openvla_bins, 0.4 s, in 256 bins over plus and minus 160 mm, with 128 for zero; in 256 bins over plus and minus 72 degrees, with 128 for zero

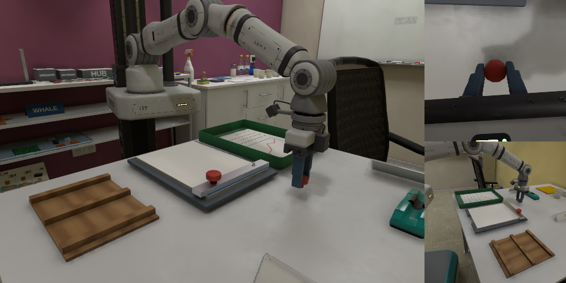R 200 84 627, -1 95 32, 64 -24 73, 32. Base. Camera 318, 1 -95 -32

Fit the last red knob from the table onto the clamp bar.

122 85 119 129 54 104 51 128 128 128
